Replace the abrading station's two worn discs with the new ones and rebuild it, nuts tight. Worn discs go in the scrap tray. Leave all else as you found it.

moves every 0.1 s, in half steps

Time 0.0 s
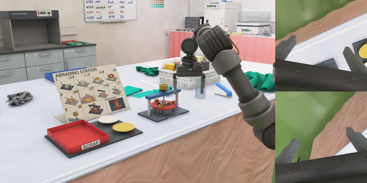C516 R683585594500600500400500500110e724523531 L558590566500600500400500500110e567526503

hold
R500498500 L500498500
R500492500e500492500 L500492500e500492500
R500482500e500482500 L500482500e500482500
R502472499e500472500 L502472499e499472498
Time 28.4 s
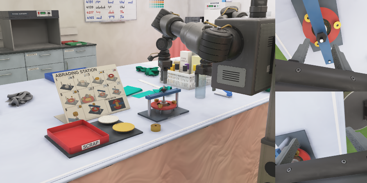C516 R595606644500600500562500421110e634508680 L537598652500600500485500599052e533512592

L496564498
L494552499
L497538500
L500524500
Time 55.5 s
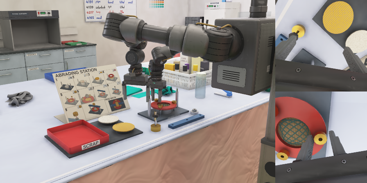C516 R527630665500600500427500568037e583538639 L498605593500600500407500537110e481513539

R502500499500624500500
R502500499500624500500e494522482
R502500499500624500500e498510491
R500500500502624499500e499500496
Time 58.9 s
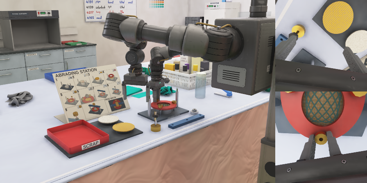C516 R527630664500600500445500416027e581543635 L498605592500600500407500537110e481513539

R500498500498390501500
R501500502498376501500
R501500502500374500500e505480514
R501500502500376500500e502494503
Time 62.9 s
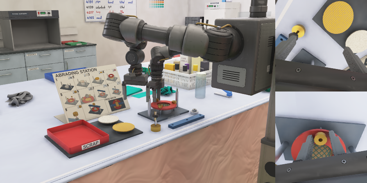C516 R528630665500600500564500577037e582542636 L498606593500600500407500537110e481513539

R502500499500624500500e498500501
R500500500500624500500e501498502
R500500500500626500500e500500500
R500498500500626500500e498498501
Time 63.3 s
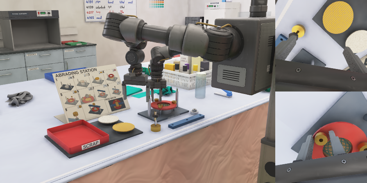C516 R528630665500600500599500511037e582542636 L498605593500600500407500537110e481513539

R500500500500624500500e498500501
R500500500500626500500e499502498
R500500500500624500500e500500500
R502500499500624500500e501496504
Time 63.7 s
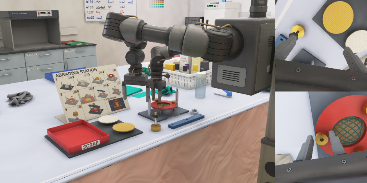C516 R527630665500600500572500431037e582542635 L498606593500600500407500537110e481513539

R501498502500626500500e501496504
R500498500500626500500e502500499
R500500500500626500500e499502498
R500500497500626500500e499502498
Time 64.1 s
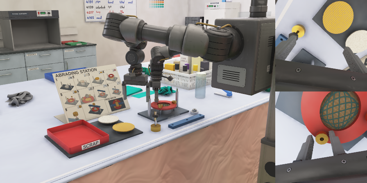C516 R528630665500600500482500402037e582542636 L498605593500600500407500537110e481513539

R500500500500598500500e500500500
R500498500500552500500
hold
hold
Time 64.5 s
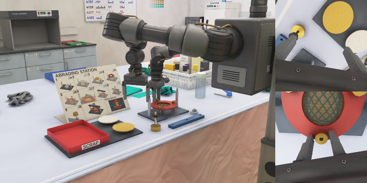C516 R528630665500600500441500419037e581542636 L498605593500600500407500537110e481513539

hold
R500500500498500501478
hold
R501500502500500500500
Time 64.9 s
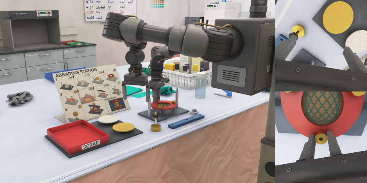C516 R527630665500600499441499419028e582542636 L498606593500600500407500537110e481513539

hold
hold
hold
R501500502500474500500
R501500502500428500500
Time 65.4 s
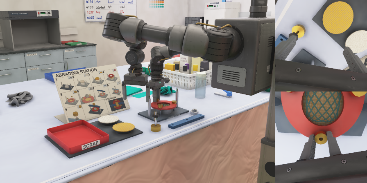C516 R527630665500600499446499416027e582542636 L498606592501600500407500537110e481513539

R501500502500390500500
R501500502500374500500
R502500503500372500500e503482510
R502500503500374500500e501496502
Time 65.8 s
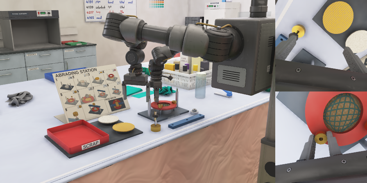C516 R527630664500600499512499401027e583537640 L498605592500600500407500537110e481513539

R502500503500374500500e499502498
R502500503500372500500e502500499
R502500503500374500500e500500500
R502500503500376500500e501498502
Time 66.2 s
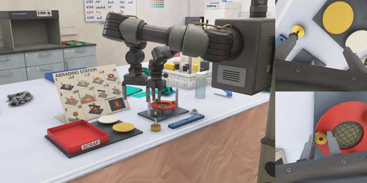C516 R527630664501600500589499454027e583537639 L498606592500600500407500537110e481513539

R501500504500374500500e502500499
R501500504500372500500e502500499
R501500504500372500500e500498500
R501500504500374500500e500502500
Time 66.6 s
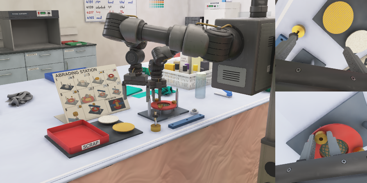C516 R528630664501600500592499539027e583536639 L498605592500600500407500537110e481513539

R501500504500372500500e500502500
R501500504500374500500e500502500
R499500506501374502500e500504503
R498500504501374502500e502502503
